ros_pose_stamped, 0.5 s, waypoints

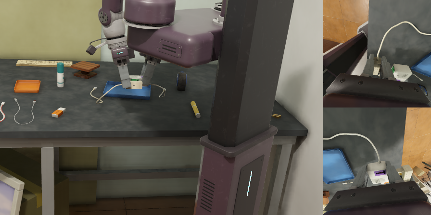R 291 -59 121, 4 31 -95, -76 62 17, 50. L 273 48 136, -28 -9 -95, 77 -62 -17, 21. Base. Camera -712 1005 630, 60 -70 -38, -73 -68 9
right_pose: {position: {x: 0.2911, y: -0.0586, z: 0.1213}, orientation: {x: -0.413, y: 0.897, z: 0.133, w: 0.084}}
right_gripper: {position: 0.0496}
left_pose: {position: {x: 0.2731, y: 0.0481, z: 0.1358}, orientation: {x: -0.887, y: -0.437, z: 0.149, w: 0.020}}
left_gripper: {position: 0.0208}
base: {forward: 0.0000, left: 0.0000, turn_left: 0.000}

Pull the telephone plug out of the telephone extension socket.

right_pose: {position: {x: 0.2899, y: -0.0570, z: 0.0752}, orientation: {x: -0.421, y: 0.897, z: 0.089, w: 0.105}}
right_gripper: {position: 0.0396}
left_pose: {position: {x: 0.2776, y: 0.0682, z: 0.1538}, orientation: {x: -0.887, y: -0.437, z: 0.149, w: 0.020}}
left_gripper: {position: 0.0000}
base: {forward: 0.0001, left: 0.0000, turn_left: 0.000}
